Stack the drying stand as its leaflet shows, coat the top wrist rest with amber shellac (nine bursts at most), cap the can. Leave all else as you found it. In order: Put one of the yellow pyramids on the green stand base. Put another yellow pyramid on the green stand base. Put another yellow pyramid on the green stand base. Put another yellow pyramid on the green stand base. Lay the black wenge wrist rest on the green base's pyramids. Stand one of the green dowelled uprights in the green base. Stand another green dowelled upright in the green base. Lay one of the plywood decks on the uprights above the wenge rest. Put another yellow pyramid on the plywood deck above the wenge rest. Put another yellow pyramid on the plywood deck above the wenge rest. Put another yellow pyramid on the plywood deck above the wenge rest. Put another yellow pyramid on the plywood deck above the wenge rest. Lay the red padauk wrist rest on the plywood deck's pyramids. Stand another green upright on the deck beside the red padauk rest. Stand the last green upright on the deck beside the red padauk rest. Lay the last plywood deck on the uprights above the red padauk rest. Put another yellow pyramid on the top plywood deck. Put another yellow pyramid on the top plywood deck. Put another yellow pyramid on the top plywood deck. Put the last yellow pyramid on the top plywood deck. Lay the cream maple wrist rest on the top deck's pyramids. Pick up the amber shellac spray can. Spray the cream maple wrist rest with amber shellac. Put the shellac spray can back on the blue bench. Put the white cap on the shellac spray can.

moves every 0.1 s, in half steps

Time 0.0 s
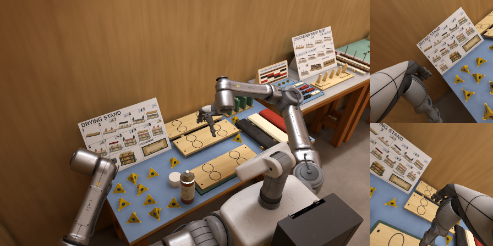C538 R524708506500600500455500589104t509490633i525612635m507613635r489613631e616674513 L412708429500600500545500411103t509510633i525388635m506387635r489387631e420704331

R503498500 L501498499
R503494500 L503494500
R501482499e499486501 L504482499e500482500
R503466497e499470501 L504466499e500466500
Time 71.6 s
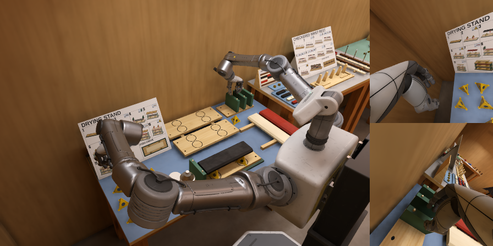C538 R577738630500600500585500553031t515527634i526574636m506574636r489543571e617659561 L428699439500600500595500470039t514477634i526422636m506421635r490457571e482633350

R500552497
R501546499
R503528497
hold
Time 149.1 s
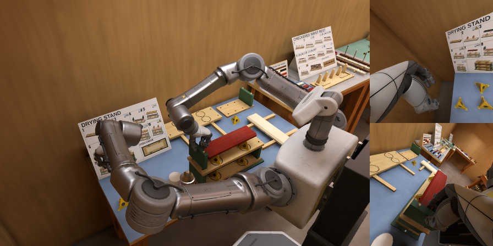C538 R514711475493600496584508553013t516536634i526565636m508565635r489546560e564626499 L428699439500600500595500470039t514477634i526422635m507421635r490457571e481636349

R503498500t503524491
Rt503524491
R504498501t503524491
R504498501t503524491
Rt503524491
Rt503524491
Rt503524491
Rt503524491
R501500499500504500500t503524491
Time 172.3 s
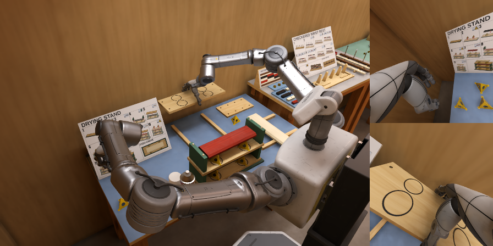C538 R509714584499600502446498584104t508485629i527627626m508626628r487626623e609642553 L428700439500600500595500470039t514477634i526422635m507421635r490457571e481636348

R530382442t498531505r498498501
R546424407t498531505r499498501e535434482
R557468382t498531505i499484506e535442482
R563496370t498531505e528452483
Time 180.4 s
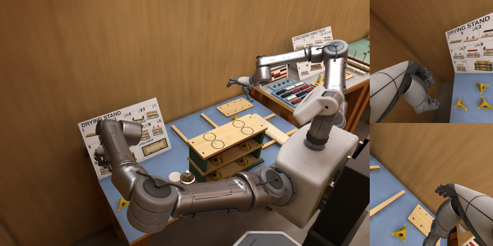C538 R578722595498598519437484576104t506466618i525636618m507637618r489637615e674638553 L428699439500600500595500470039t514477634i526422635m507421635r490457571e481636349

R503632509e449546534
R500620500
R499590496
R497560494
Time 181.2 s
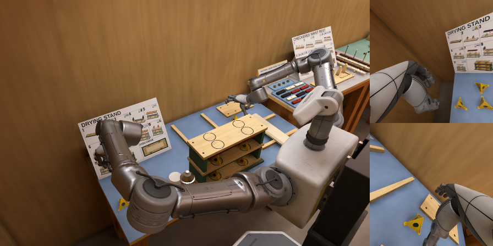C538 R579749596497598520437483575104t506466618i525636618m507637618r489637615e664649560 L428699439500600500595500470039t514477634i526422635m507421635r490457571e481636349

hold
hold
hold
R499498499
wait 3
Rt500500501i500499501
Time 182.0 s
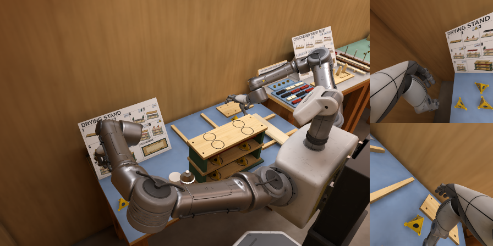C538 R578749596497598520437483575104t506466618i525636618m507637618r489637615e664649560 L428699439500600500595500470039t514477634i526422635m507421635r490457571e481636349

Rt500505505i501493507m500496504r499489505
Rt501514510i501488511m500488510r498448507
Rt502518511i501482513m500483513r499416481
Rt502518509i500483510m500482512r501426456
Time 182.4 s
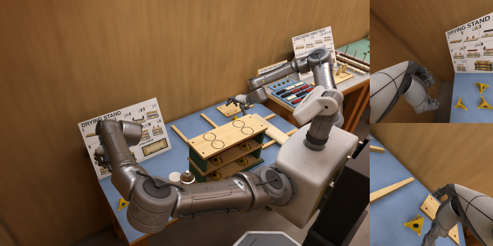C538 R578749596497598520437483575104t508481629i526622631m507623630r487564610e664649560 L428699439500600500595500470039t514477634i526422635m507421635r490457571e481636349

Ri500488506m500487508r502462453
hold
Rm500497501
Rt500501501r500500497
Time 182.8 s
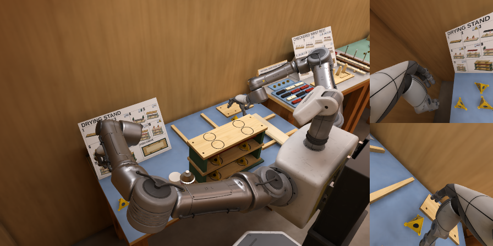C538 R578749596497598520437483575104t509490633i526611635m507613636r489543573e664649560 L428699439500600500595500470039t514477634i526422635m507421635r490457571e481636349

R501508499t501507501i500498500m500496500
R501524499t502510501i500494500m500493500
R501544499t502512501i500492500m500490500
R501560499t502510500i500493499m500489500
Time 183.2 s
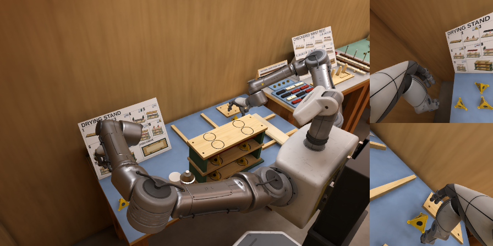C538 R578756596497598520436483575085t511502634i525602636m507604635r489544571e662652561 L428699439500600500595500470039t514477634i526422635m507421635r490457571e481636349

R503560497t502510500i500493499m500489500
R503548497t502511500i500492500m500489500e479528510
R501526499t502511500i500491500m500489500
R501510499503500500500t502510500i500490500m500489500
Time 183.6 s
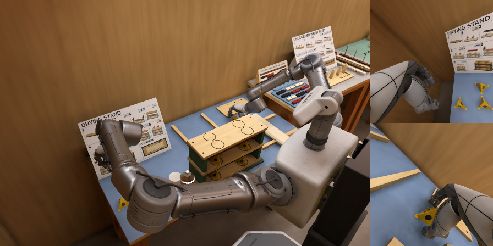C538 R578765596497598520437483575060t513514634i525592636m507590636r489544571e659658563 L428699439500600500595500470039t514477634i526422635m507421635r490457571e481636349

Rt502509500i500489500m500490500
Rt501507500i500489500m500495500
Rt500502500i500495500m500495500
Rt500502500i500496500m500496500
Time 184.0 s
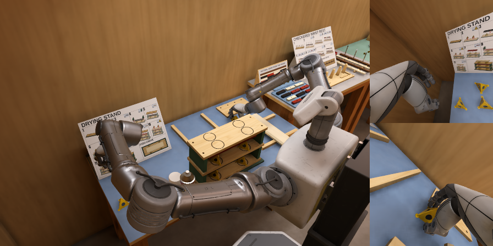C538 R578765596497598520436483575044t514521634i525581636m507581636r489544571e659658563 L428699439500600500595500470039t514477634i526422635m507421635r490457571e481636349

Rt500508499i500495499m500494499r500500499
Rt501509499i500494499m500495499r500500497
Rt500504499i500497499m500498499
Rt500501500i500498500m500498500r500500497
Rt500499501i500499501m500498501r500500503
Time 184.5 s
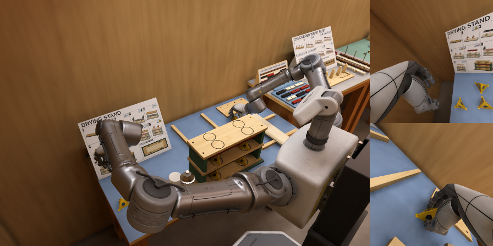C538 R578765596497598520436482575031t515528633i525575635m507576635r489544568e659658563 L428699439500600500595500470039t514477634i526422635m507421635r490457571e481636349

Rt500503501i500496501m500495501
Rt500502500
Rt501504500i500495500m500495500
Rt500501500i500494500m500495500
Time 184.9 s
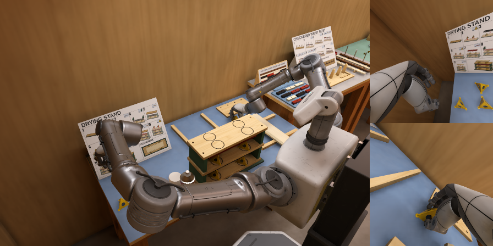C538 R578765596497598520436482575026t515530634i525572636m506571636r489544572e659658563 L428699439500600500595500470039t514477634i526422635m507421635r490457571e481636349

Rt500503499i500498499m500498499r500500499
Rt500505499r500500497
Rt501508499i500498499m500498499
Rt501507499r500500497
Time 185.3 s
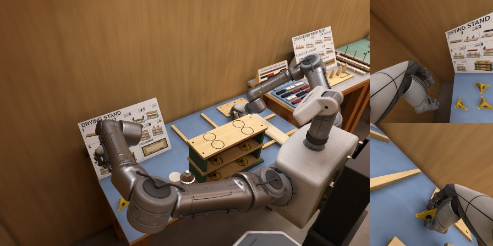C538 R578765596497598520436482575023t515531634i526571635m506570635r489544569e659658563 L428699439500600500595500470039t514477634i526422635m507421635r490457571e481636349

R500494500t500505499i499496499r500500497
R500478500t500504499r500500497
R501456499r500501497
R501426499t500505499
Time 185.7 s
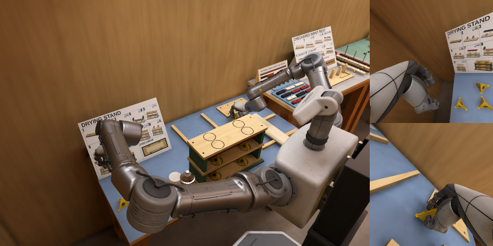C538 R578761596497598521436482575023t515531634i526570635m506569635r489544566e660656562 L428699439500600500595500470039t514477634i526422635m507421635r490457571e481636349

R501400496
R500380489
R497370477e536432471
R495370458499502501500e531436469
